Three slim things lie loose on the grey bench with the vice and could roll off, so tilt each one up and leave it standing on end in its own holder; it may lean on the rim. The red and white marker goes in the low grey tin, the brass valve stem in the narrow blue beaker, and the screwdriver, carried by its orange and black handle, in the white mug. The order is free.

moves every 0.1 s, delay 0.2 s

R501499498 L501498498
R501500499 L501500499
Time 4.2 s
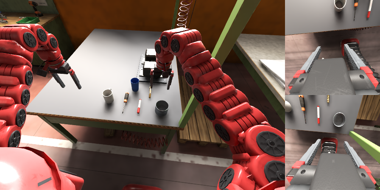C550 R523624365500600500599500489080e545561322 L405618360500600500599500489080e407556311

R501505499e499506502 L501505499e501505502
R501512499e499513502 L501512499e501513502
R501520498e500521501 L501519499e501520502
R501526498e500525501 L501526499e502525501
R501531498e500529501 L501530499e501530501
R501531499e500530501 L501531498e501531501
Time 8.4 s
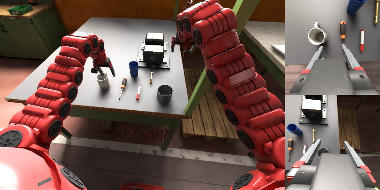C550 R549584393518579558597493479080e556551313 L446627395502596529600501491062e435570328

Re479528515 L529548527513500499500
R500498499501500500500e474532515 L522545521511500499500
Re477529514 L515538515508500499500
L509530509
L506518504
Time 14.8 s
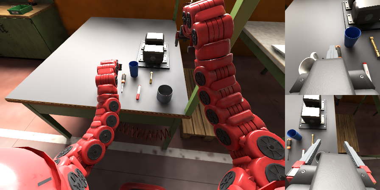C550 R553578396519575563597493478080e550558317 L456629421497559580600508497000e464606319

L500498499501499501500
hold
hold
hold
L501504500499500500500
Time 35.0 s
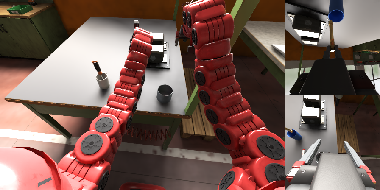C550 R553578396519575563597493478080e550558316 L486601436481560578404506472014e489579337

hold
hold
hold
L499504499
L499511499
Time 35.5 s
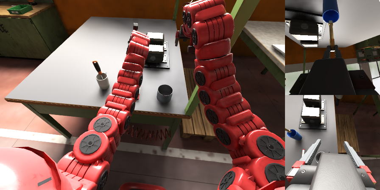C550 R553578396519575563597493478080e550557316 L483604438481559578403500476014e487582338

L499523499
L500532499
L500540499
L500542499
L499538499
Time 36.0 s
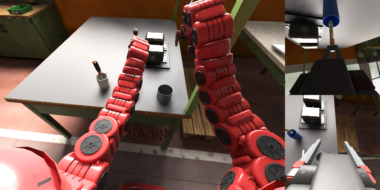C550 R553578396519575563597493478080e550557316 L483612438481559578403500476014e486587338

L499535499
L499531498
L500527498
L500520499
L500515499
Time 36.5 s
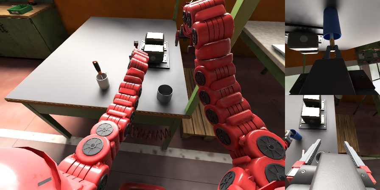C550 R553578396519575563597493478080e550557316 L483628438481560578403500476014e486598336

L500511498
L500508498
hold
hold
hold
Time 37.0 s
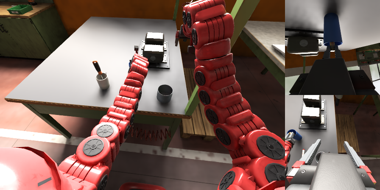C550 R553578396519575563597493478080e550557316 L483634438481559578403500476014e486602336

hold
L499498499500500500515
hold
hold
hold
L500499498
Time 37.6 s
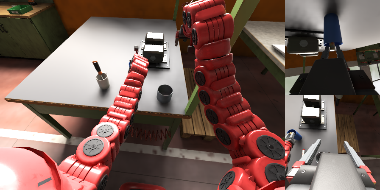C550 R553578396519575563597493478080e550557316 L483635438481559578403500476023e486602336

L500495496
L502491492
L503483484
L505479476499500501500
L506481464498502501500
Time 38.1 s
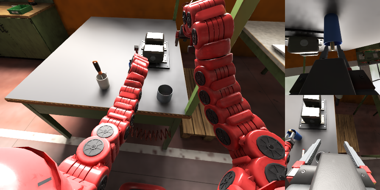C550 R553578396519575563597493478080e550558316 L483633437481559578403500476029e486602335

L506486453496505501522
L506498443494507501500
L506506438492509501500
L507516435491510500500
L506521435491511500500
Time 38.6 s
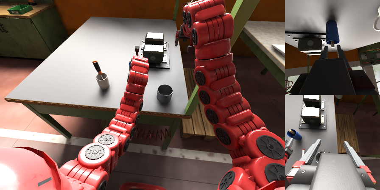C550 R553578396520575563597493478080e550557317 L486628420486562577402499482037e487609327

L506526437491511500500e489528468
L505532440490512500500e483529469
L506538445490512500500e478529473
L506542450491512500500e475529475
L505543461492510500500e473527479
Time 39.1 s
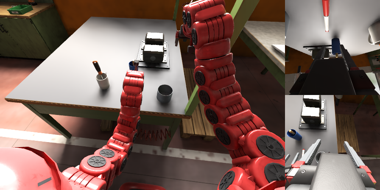C550 R553578396519575563597493478080e550557317 L488637394498570571400499499051e484622312

L504542471493508500500e473523484
L503533482495505500500e477517490
L502525489e483512494
L501515494
hold
